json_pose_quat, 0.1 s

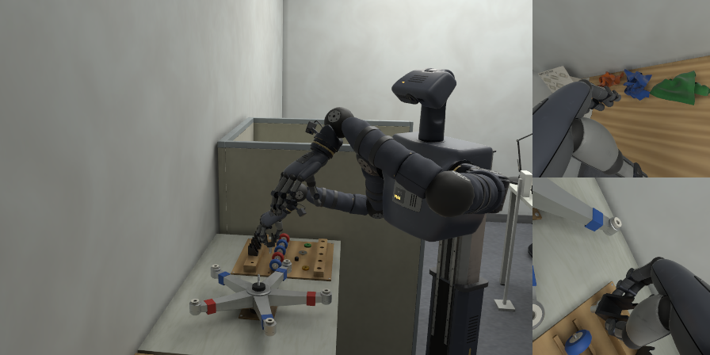R 295 -565 909, -4 -22 -97, 99 -17 0, 25, tips 16 26 124, 23 66 125, 7 66 125, -10 43 56, -22 42 51. L 546 95 1280, 0 0 -100, -100 0 0, 96, tips 15 12 123, 21 -106 124, 4 -106 125, -13 -107 122, -28 -104 102. Base. Camera 1134 1150 1672, -42 -87 -26, -90 43 0
{"right": {"position": [0.295, -0.565, 0.909], "rotation": [0.073, 0.758, 0.642, -0.086], "gripper": 0.025, "thumb": [0.016, 0.026, 0.124], "index": [0.023, 0.066, 0.125], "middle": [0.007, 0.066, 0.125], "ring": [-0.010, 0.043, 0.056], "little": [-0.022, 0.042, 0.051]}, "left": {"position": [0.546, 0.095, 1.280], "rotation": [0.000, -0.707, 0.707, 0.000], "gripper": 0.096, "thumb": [0.015, 0.012, 0.123], "index": [0.021, -0.106, 0.124], "middle": [0.004, -0.106, 0.125], "ring": [-0.013, -0.107, 0.122], "little": [-0.028, -0.104, 0.102]}, "base": [0.000, 0.000, 0.000]}

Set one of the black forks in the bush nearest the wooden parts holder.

{"right": {"position": [0.283, -0.537, 0.915], "rotation": [0.057, 0.856, 0.504, -0.097], "gripper": 0.010, "thumb": [0.019, 0.059, 0.110], "index": [0.022, 0.049, 0.119], "middle": [0.005, 0.048, 0.117], "ring": [-0.010, 0.044, 0.055], "little": [-0.021, 0.042, 0.051]}}
